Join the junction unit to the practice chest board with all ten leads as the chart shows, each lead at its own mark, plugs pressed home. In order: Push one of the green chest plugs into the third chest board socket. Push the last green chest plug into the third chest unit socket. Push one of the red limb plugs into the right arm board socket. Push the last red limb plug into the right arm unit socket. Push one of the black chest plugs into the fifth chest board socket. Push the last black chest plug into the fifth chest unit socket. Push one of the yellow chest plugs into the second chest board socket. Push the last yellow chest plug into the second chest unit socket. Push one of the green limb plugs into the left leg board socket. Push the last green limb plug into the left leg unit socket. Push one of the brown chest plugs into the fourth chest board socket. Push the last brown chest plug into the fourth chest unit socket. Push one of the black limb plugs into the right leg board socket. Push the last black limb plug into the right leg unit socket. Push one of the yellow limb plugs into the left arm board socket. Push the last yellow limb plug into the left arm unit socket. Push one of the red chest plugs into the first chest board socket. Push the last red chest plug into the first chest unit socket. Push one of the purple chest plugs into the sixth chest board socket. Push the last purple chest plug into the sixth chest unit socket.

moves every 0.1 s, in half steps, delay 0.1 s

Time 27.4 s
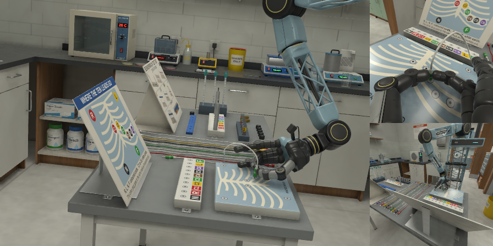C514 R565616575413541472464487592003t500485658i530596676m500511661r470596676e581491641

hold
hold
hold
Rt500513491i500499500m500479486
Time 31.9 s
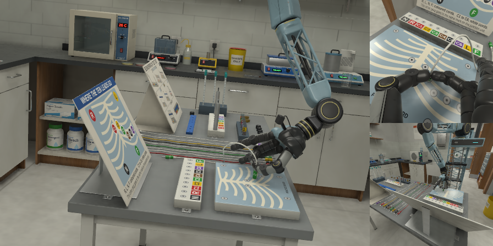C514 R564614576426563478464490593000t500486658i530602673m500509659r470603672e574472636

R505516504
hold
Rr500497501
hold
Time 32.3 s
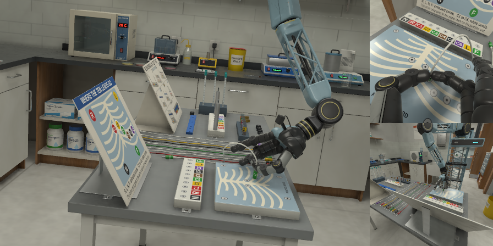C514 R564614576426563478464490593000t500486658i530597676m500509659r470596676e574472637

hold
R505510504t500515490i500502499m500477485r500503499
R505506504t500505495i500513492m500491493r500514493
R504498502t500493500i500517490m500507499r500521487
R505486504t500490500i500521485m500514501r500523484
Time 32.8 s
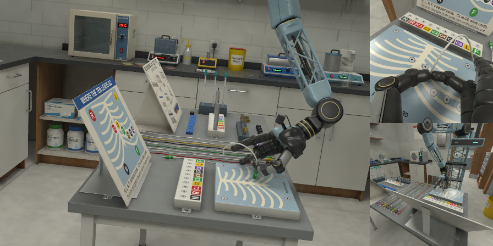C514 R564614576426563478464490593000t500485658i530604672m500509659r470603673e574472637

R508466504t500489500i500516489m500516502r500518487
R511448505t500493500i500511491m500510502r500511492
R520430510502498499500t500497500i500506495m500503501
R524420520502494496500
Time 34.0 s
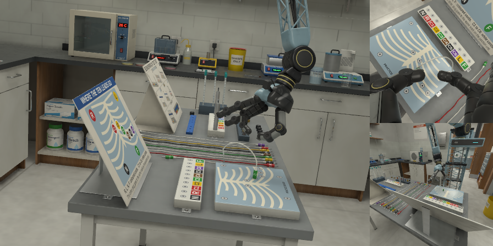C514 R559592585459585467425489565024t500475658i530624657m500523660r470625657e576422630

R454494529524450485500e506460478
R457498529520454490500e518482511
R457498526519456491500e535500548
R463500524516462495500e554516584
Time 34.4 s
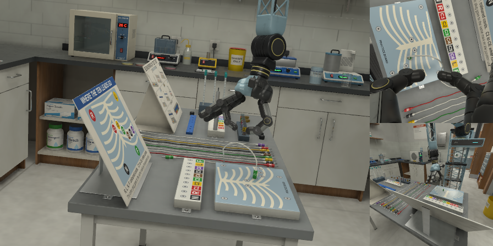C514 R551591591479593471406490534024t500475658i530625657m500523660r470625657e577412624

R469500522513470498500e566536603
R477500519509474499500e564544597
R475498516508476501500e549540571
R475500513507476500500e529532543
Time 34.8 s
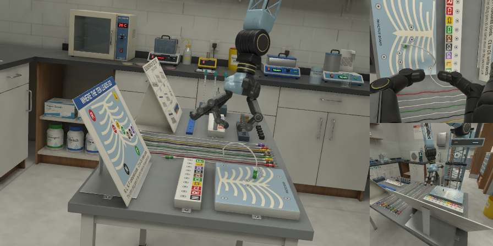C514 R545591595487596475401490511024t500475658i530624657m500523660r470625657e589418642

R475502513507476500500
R475500516507474500500
R471502521508468501500
R455502530512450503500
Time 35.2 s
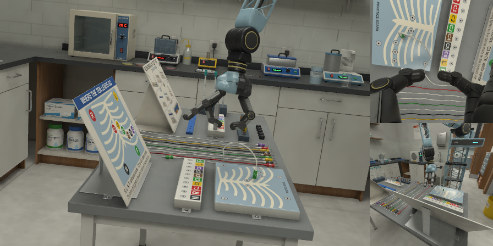C514 R540592598492597478401490493024t500475658i530624657m500523660r470625657e594424650

R438506540516434505500e500548517
R429508545518426507500e495552514
R425510547517424510500e491552509
R427510549515424511500e493550508
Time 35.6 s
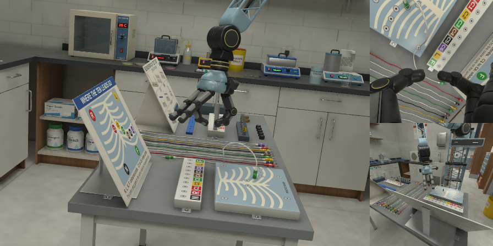C514 R528593606496599485415489448024t500475658i530625657m500523660r470625657e595433654

R430512546510428510500
R431514545506434508500
R433522547505436506500
R434548546504440505500e488590501
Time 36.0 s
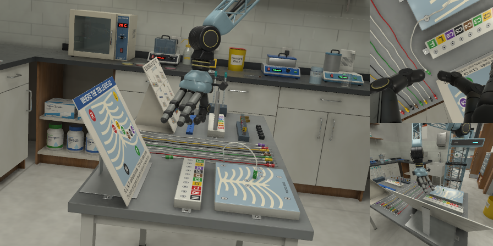C514 R514596615497599488451488414024t500475658i530625657m500523660r470625657e594445656

R439574542502446503500e484610495
R455584533501462502500
R467572522501476502500
R483550510502488503500
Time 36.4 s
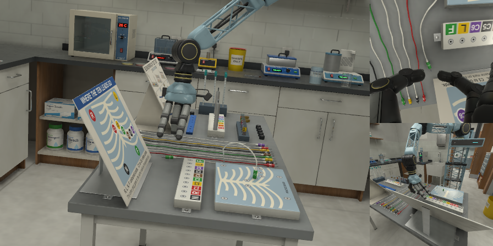C514 R503609623500599488483488402024t500475658i530624657m500523660r470625657e591465655

R491532504
R495516504501498502500
hold
hold
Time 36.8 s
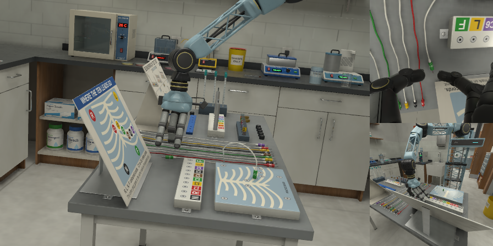C514 R501615624500599488487488402024t500475658i530624657m500523660r470625657e589472653

hold
R502498499
R500504497500502500500
R501514494500504500500
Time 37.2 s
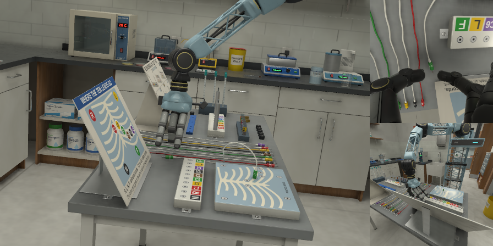C514 R501615624500599488487488402024t500475658i530625657m500523660r470625657e589472653

R500532493498506501500
R500548493498508501500e500538493
R501552494e495544489
R501544494e495536489
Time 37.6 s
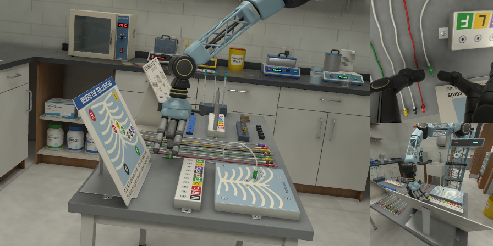C514 R501622623499599487482487402024t500475658i530624657m500523660r470625657e588476651

R499530498e497524492
R500522500e498516494
R501512502e498510497
R502506499e499504498
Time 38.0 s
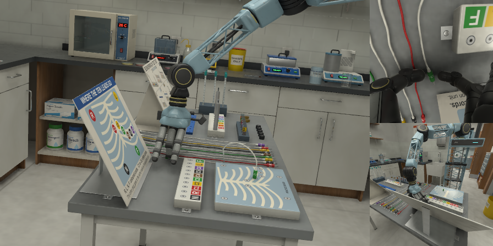C514 R501628623499599487482487402024t500475658i530624657m500523660r470625657e587482650

Re500502500
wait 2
Rt500505500m500496500
Rt500506500m500495500
Rm500495500
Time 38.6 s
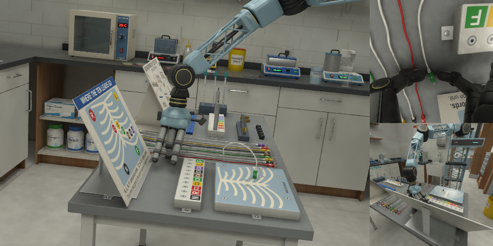C514 R501629623498599488482488402021t500477658i530624657m500521660r470625657e587482649

Rm500495500
Rt500503501m500495500
Rm500495500
Rt500503500m500495500
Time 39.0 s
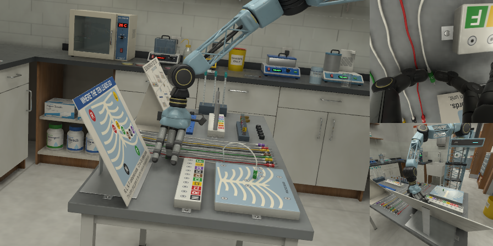C514 R501629623498599488482488402010t500481658i530624657m500515660r470625657e587482649

Rt500504500m500495500
Rt500500499m500499499
Rt500503498i500498502m500494496r500499501
R500500500t500503498i500496504r500497502
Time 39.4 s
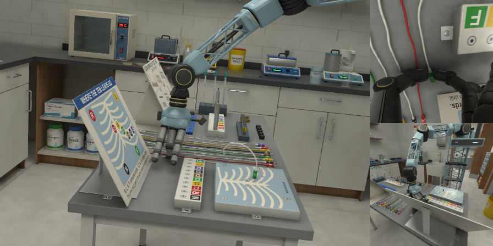C514 R501629623498599488482488402007t500483658i530624657m500513661r470625657e587482649

R500494500i500495505r500497503
R500486500t500503499i500495504m500495498
R502478499i500498501m500494498r500495504
R500464500t500504498i500499501m500493497r500497503
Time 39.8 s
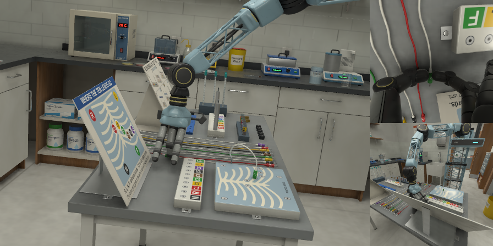C514 R501627623499599488482488402004t500483657i530619662m500511659r470622660e587481650

R500450500t500505498i500496503r500497502e507460512
R500446500m500492496r500497502e508464514
R500454500t500506497i500498502m500491495r500497502e508466511
R500470500t500507497i500497502m500490495r500495503e505478506
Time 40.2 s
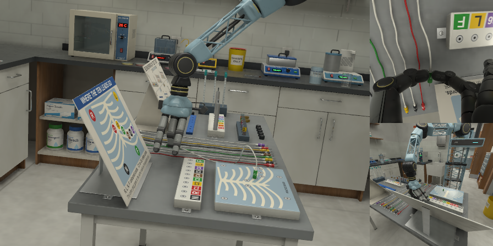C514 R501618623498599488482488402004t500483658i530615665m500510660r470617664e588474652

Rm500489494r500495503e501488502
R500496497t500508496i500499501m500488493r500496503
Ri500498501m500487493r500498502
Rt500508495m500486492r500498502
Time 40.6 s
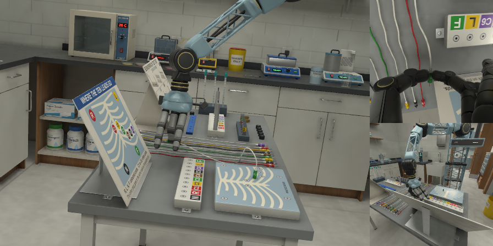C514 R501615623498599488482488402003t500484658i530614666m500511660r470612667e589471653

Rt500509495i500499500m500485491r500497502
Ri500497502
Re490490493
Rt500510494i500496503m500483490r500498501e481472484
R499500498e472462476
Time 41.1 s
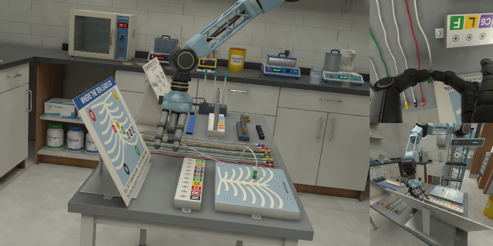C514 R501615623499599487482487402003t500484658i530610668m500510660r470609669e588471652

Rt500511494i500497501m500482489r500498501e471464474
Rt500512493i500498501m500481488r500498501e472466476
R502494499502502499500i500497501m500481487r500498501e477472479
R504488495499504496500t500513492i500498501r500497502e486476488
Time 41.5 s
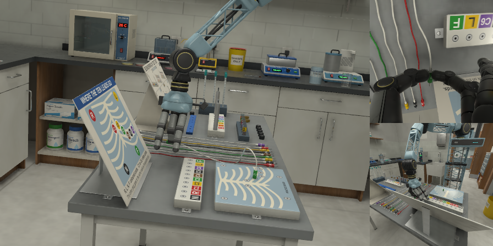C514 R501615623498599488482488402003t500484658i530606670m500510661r470606670e583464647

R507474490499506491500i500497502m500479486e490476493
R513460483498510487500e491474491
R518440467496518478500t500514491i500498501m500478485r500498501e491460487
R527428453494528468500i500497501r500497501e487462482
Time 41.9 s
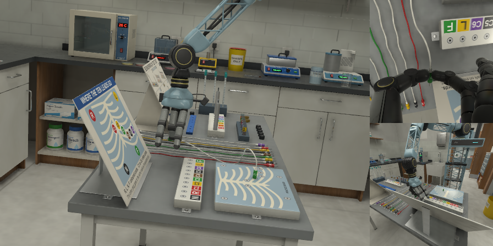C514 R503611621503599487477488403003t500484658i530604672m500510661r470604672e581458645

R542434432488536457500t500515491m500477484e484484482
R558460413479546448500i500498501m500476483r500498501
R565486396470552442500
R557500384465556442500t500516490i500498501m500475482r500498501
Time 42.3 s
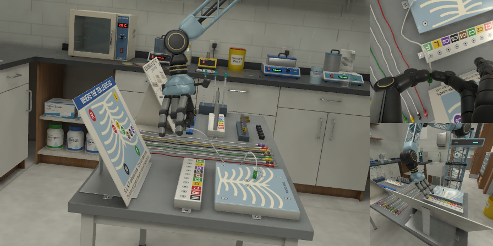C514 R511598608524594477452491413003t500484658i530600673m500510661r470601673e578454642

R538504378457558445500
R513506372451560449500t500517489i500497502m500474480r500497502e514628505
R495508375448558456500e521636505
R486512382452550465500i500497502m500473480r500497502e524628500
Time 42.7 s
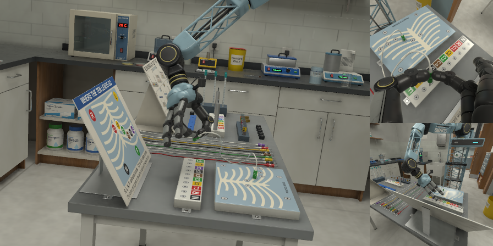C514 R519598583539571441419495441003t500484658i530599674m500511661r470599674e578471642

R484518400461540477500
R483530423471530487500
R487534448480520493500
R489530468489512495500
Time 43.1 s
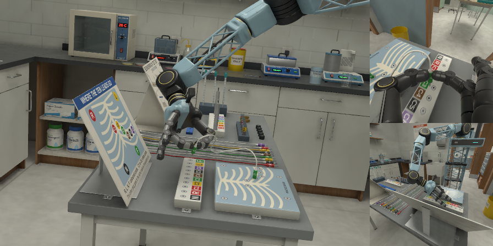C514 R516601562530546416406499466003t500484658i530596676m500510661r470596676e581493640

R494518482493508498500
R498508494497504500500
hold
R500500500
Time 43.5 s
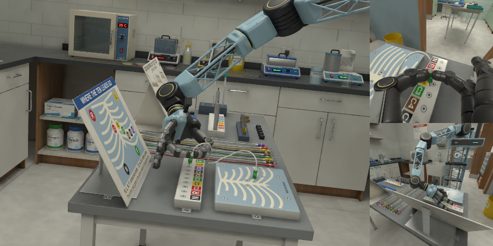C514 R514605558526540412404500472003t500484658i530596676m500510661r470596676e582500638

hold
hold
hold
hold
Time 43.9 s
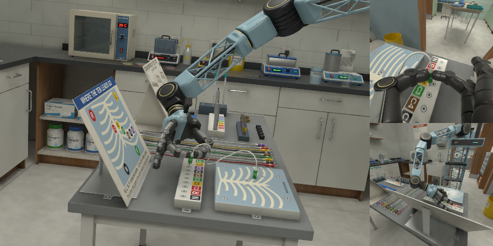C514 R514605558526540412404500472003t500484658i530596676m500510661r470596676e582500638

Re488484494
Re478472487
R499500498e475466483
R500500497e473470480
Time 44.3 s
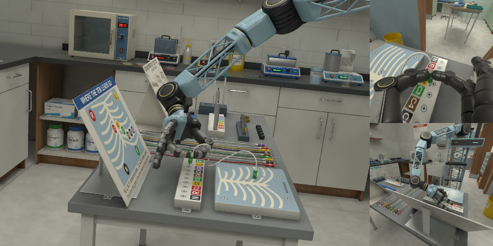C514 R514605558525540412404500472003t500484658i530596676m500510661r470596676e580497637

Re472470478
R498510501
R498526504
R499538506
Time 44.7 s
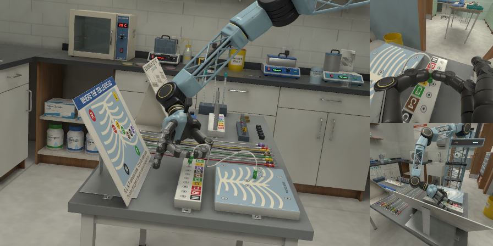C514 R514605558525541412404500472003t500484658i530596676m500510661r470596676e575492633

R498542507
R499536506
R498524501e494514482
R500514500t500518488i500499500m500472479r500499500e488500484
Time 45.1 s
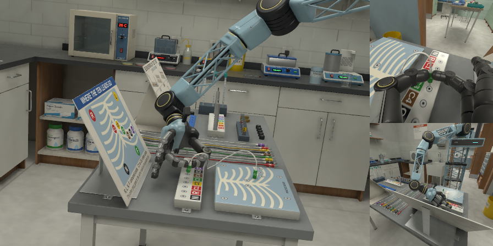C514 R514613559526540412404500472003t500484658i530596676m500510661r470596676e575500629

R499512498e487500482
R500510500e491502487
R500508503e491502487
R499508506e491500487
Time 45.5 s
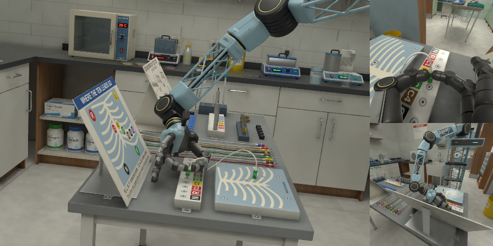C514 R514615559526540412404500472003t500484658i530594676m500511661r470595676e573500626

R498506507e492500489
R497506512e498500494
R495506516e499506496
R495506516e504506499
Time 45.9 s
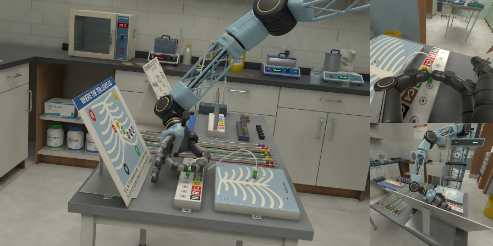C514 R514616560526540412404500472003t500484658i530595676m500510661r470595676e571499624

R495506516e504506499
R494506519e504506499
R495506521e502506499
R496506515e502504499
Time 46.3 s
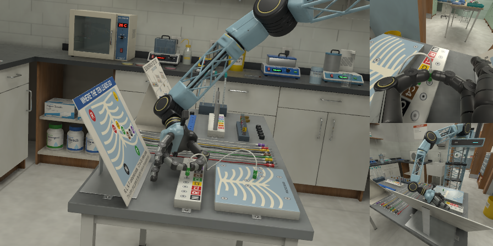C514 R513616562525540412404500472003t500484659i530595676m500510661r470595676e572500624

Re502502499
hold
hold
hold
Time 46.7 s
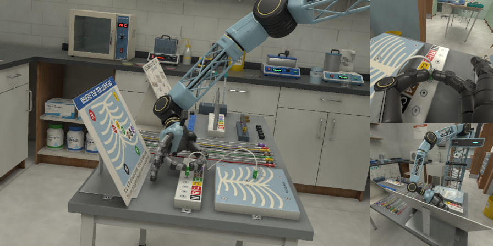C514 R513616563526540412404500472003t500484659i530595676m500510661r470595676e572501624

hold
hold
R500502500
R500504497
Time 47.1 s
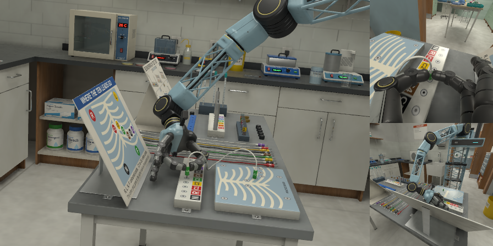C514 R513616563526540412404500472003t500484659i530595676m500510661r470595676e572501624

R500506497
R500508500
R500508503
R500510503e495502489
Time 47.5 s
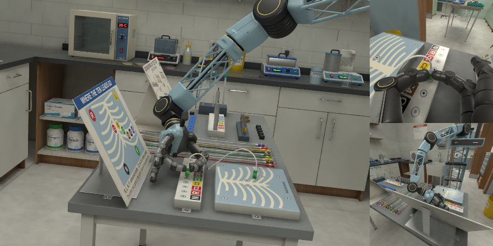C514 R513617563525540412404500472003t500484659i530595676m500510661r470595676e572502624

R500512503e492500486
R498512504e491502484
hold
hold
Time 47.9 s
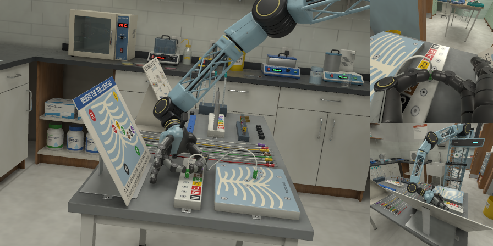C514 R513618563525540412404500472003t500484659i530595676m500510661r470595676e570502621

hold
hold
Rt500517489i500503499m500474482r500503499
Rt500509494i500514493m500487490r500514492
Rt500499498i500521487m500502497r500524485
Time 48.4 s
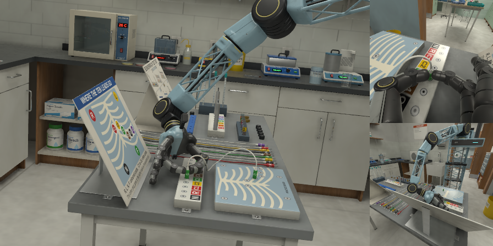C514 R513618563526540412404500472003t500484659i530596676m500510661r470597676e570502621

Rt500495500i500524484m500508499r500521486
Rt500495499i500516489m500509499r500514490
Rt500495500i500510492r500509493
Rt500498500m500503501
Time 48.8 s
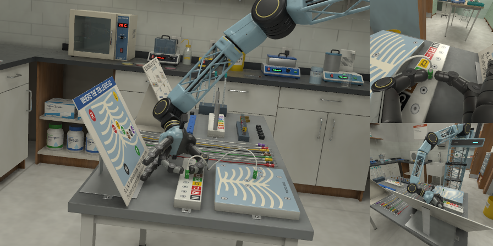C514 R512619563525541412404500472014t500480658i530622659m500518660r470620661e570502621

Ri500502498m500500501r500504497
R500500500i500505496
Rm500499500
Ri500503497
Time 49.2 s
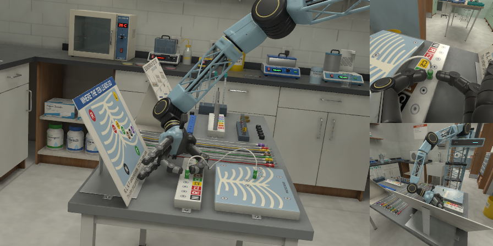C514 R512619563525541412404500472017t500479658i530623658m500519660r470625656e570502621

hold
R502494499508500501500
R500484497521502505500e490424527
R502472496533502508500e481386531
